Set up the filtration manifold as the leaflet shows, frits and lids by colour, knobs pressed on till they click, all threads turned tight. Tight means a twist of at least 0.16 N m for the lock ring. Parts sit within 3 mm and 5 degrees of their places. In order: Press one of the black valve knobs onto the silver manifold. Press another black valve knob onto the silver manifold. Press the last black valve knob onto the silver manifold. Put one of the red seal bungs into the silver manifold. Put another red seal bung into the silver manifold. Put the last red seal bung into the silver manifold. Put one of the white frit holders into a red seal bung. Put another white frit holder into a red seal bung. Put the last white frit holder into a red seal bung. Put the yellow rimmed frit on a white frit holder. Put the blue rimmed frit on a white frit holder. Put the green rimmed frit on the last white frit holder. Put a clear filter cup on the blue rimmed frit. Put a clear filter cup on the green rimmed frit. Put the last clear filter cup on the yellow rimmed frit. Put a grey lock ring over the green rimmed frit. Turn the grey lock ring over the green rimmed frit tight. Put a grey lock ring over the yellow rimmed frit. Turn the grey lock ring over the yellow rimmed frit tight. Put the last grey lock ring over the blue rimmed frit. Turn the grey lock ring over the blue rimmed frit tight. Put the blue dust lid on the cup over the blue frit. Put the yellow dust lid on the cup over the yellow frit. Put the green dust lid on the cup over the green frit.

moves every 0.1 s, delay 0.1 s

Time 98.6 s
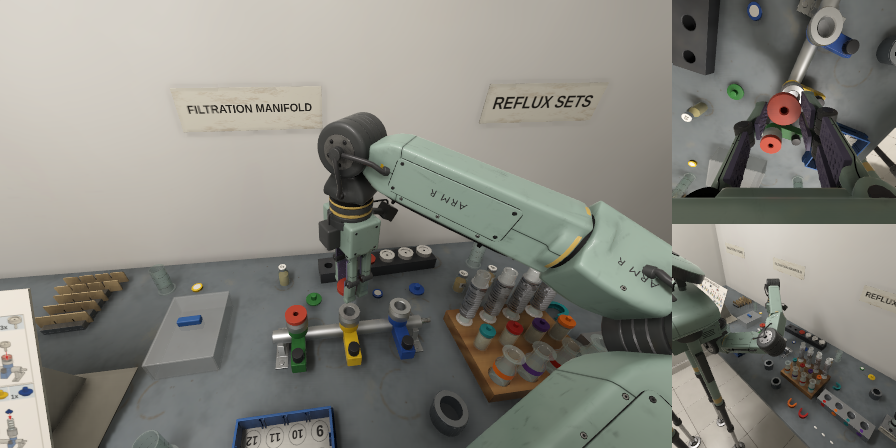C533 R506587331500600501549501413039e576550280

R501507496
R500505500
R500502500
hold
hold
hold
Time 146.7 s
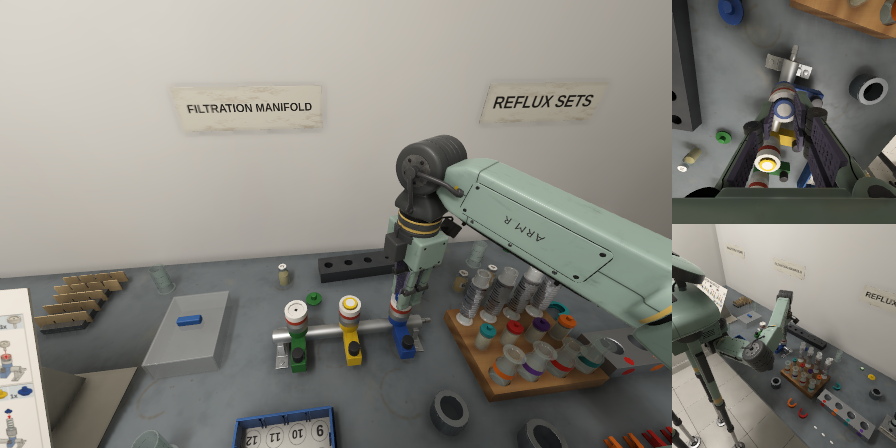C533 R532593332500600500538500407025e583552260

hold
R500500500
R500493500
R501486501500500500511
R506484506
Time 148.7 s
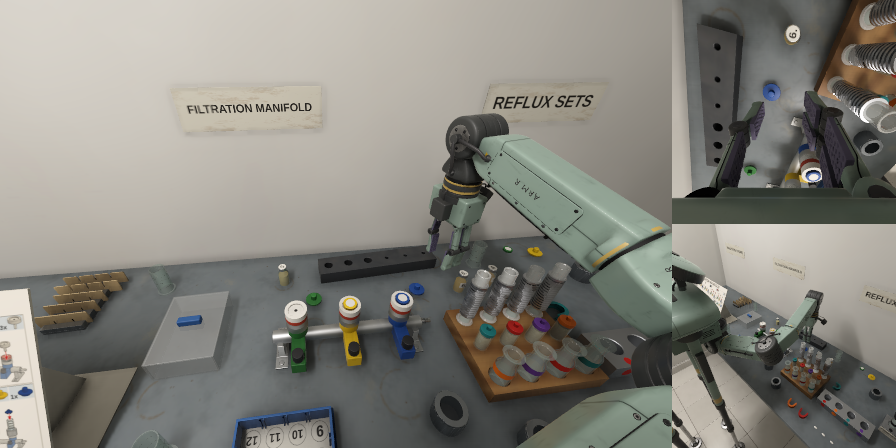C533 R558591358500600500541500409047e580555274

B503490500
B505483500
B507476500
B508470500
B510465499
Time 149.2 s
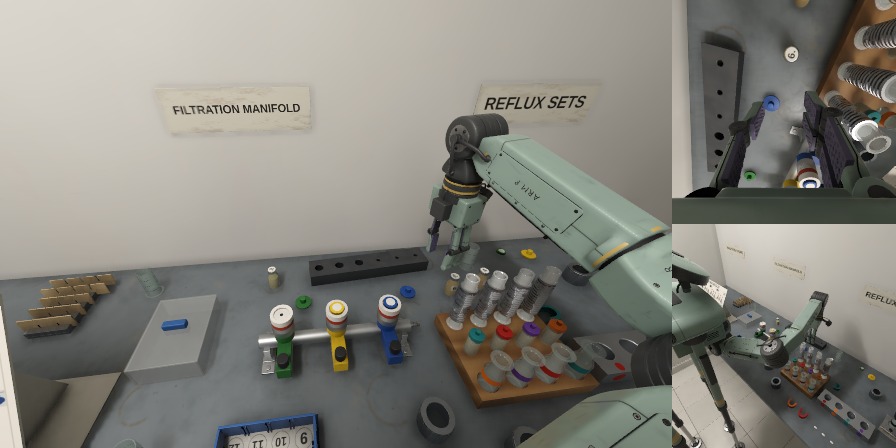C533 R558591358500600500542500409047e578555273

B511461499
B512459499
B512458500
B512458500
B512459500
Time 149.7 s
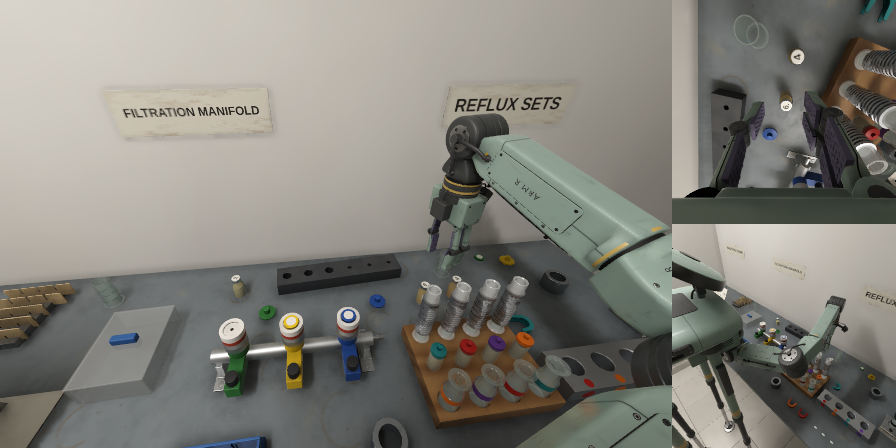C533 R558591358500600500542500409047e578555273

B511462499
B509467499
R499500500 B507472500
B506479500
B504486500
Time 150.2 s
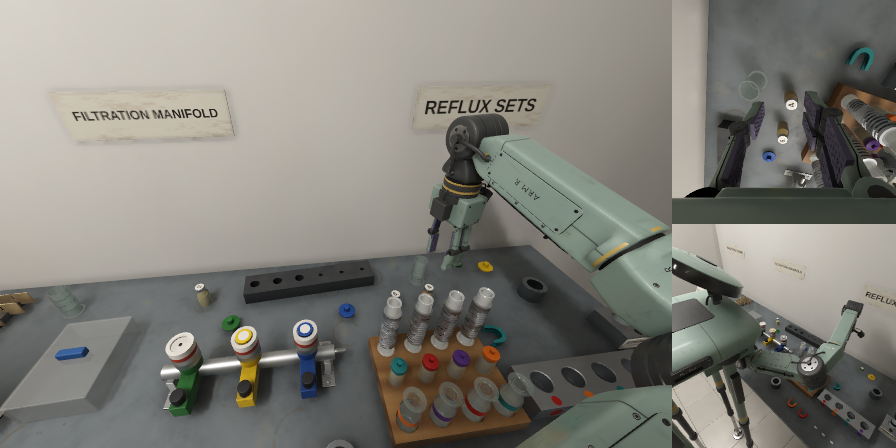C534 R557591358500600500542500409047e579555274

B502494500
hold
hold
hold
hold
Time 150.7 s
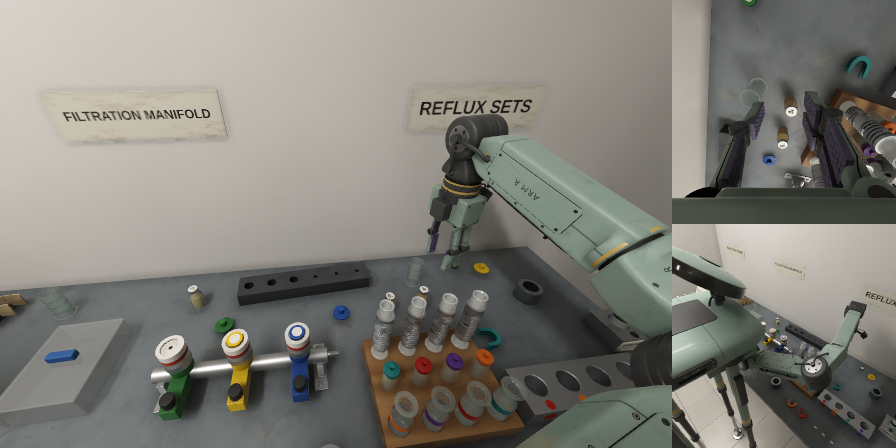C533 R557591358500600500542500409047e580555274

R506505506
R512511513500499500500
R520518521502499501500
R525522526504498502500
R529526530505498502500
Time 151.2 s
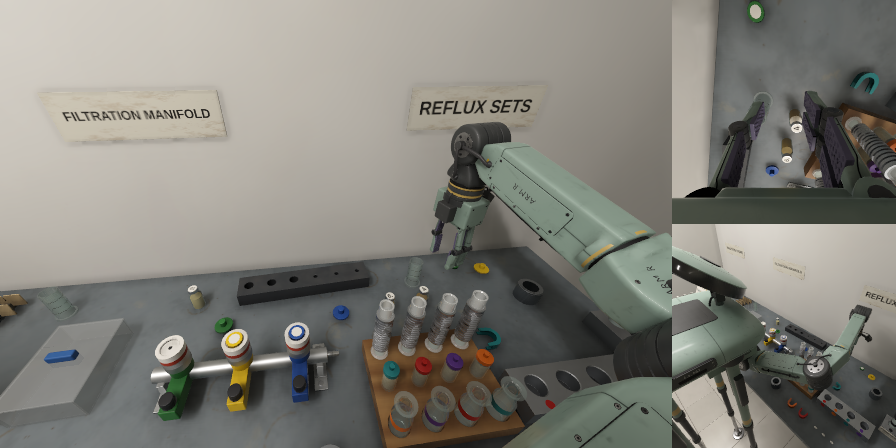C534 R563596364499600502543502410047e580558277

R531528533505498502500
R531528533504498501500
R529526531503498501500
R523521525
R518516519
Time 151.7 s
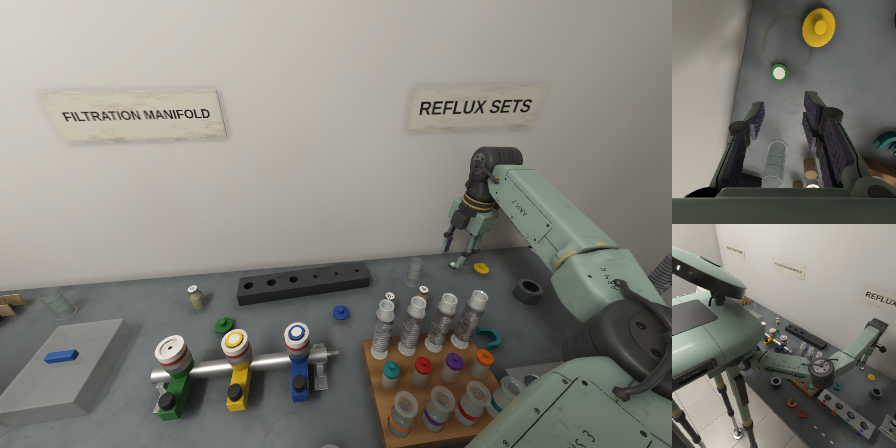C534 R578610380495600507546509412047e578567286

R511509512
R507505507501500499500
R503502503
hold
hold
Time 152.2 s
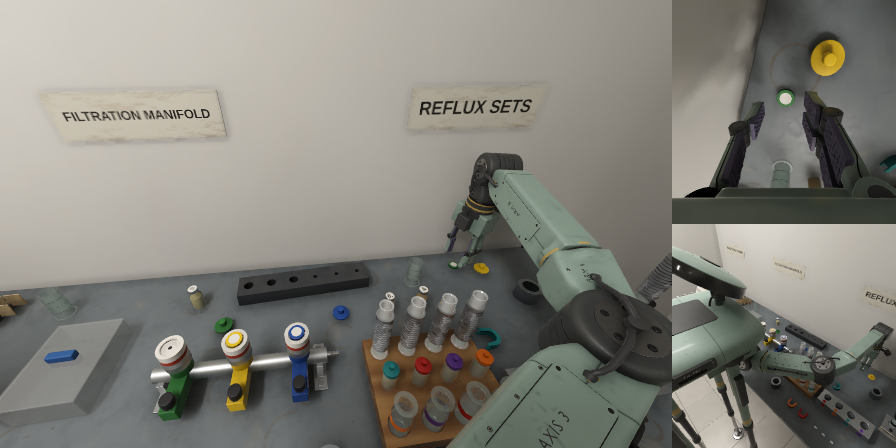C534 R583614385496600508546509412047e575569292

hold
R500509500
R501518501500500500489
R501521501
R500515501
R500509500
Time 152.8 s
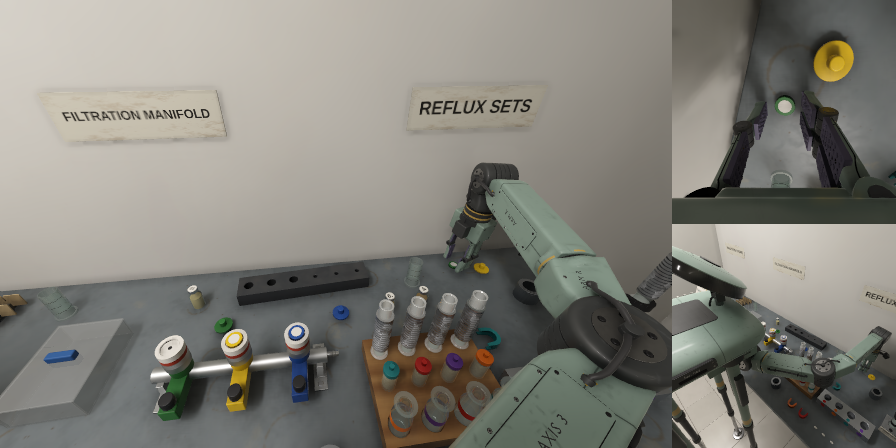C534 R583620385496600508546509412036e576572291

hold
hold
R500500500500500500483
hold
hold
hold
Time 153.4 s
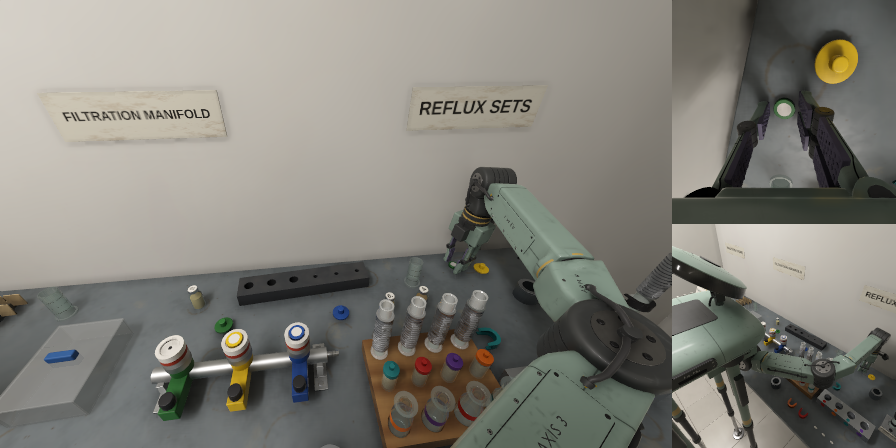C534 R583622385496600508546509412031e576573291

hold
hold
hold
hold
R500490500
R499479499500499500500
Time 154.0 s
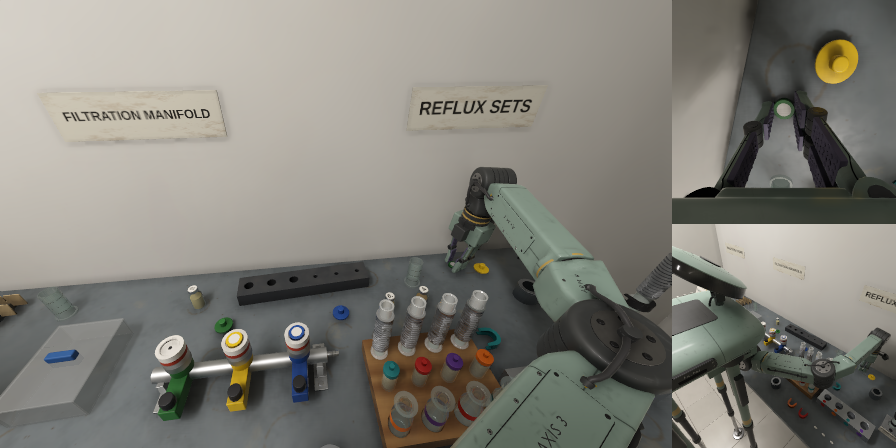C534 R583622385496600508546509412024e576573291

R494471493
R487470486500498500500
R479467477500498500500
R474466471500497500500
R470466467500497500500
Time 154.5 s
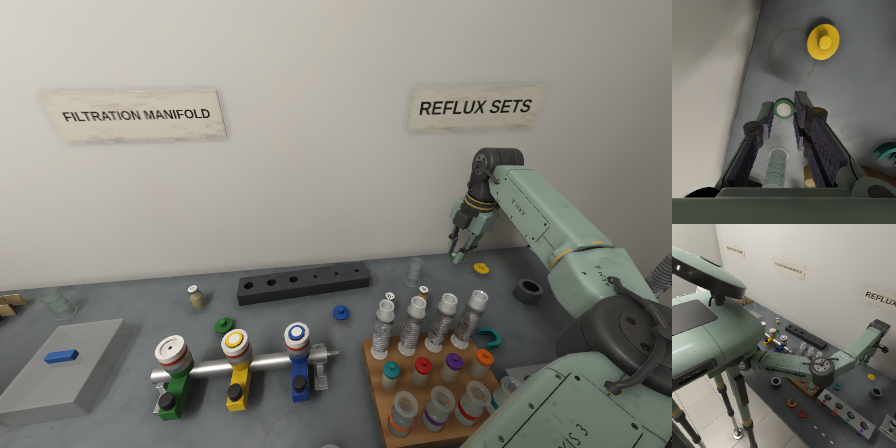C534 R578608380496600509548509413024e578566286

R467468466499497500500
R463471467499497501500
R460475468499497501500e504491482
R457481470499497501500
R453485471499497500500
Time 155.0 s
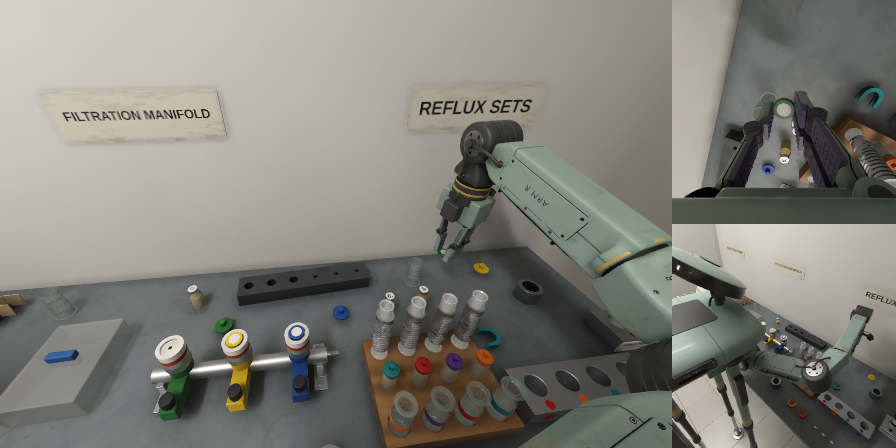C533 R561592363496600509553509415024e581558273

R451489473499497500500
R450492475499497501500
R447495476498497501500
R447497477498497500500
R446499478498497500500
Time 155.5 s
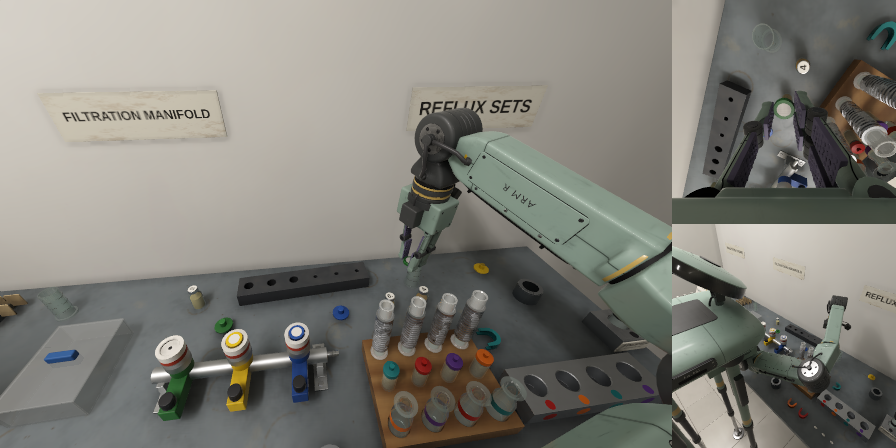C534 R536587349497600508557508418024e581553270

R446500478499497500500
R447500479499497500500
R446500479498497500500e487488519
R445500479498497500500e484486522
R446501479498497500500e484494529
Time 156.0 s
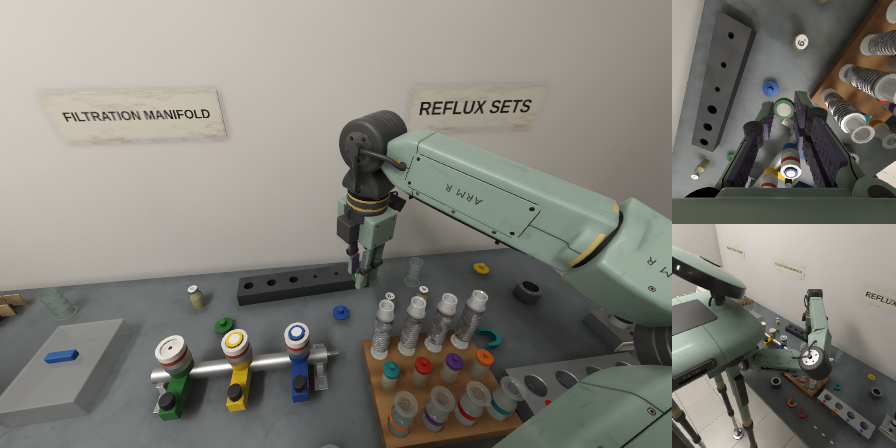C533 R509586338498600505561505421024e575546276

R447500478e482500535
R447500479498497500500e478498536
R448500479e474500539
R447500479499497500500e469499540
R446500478499497500500e464503544
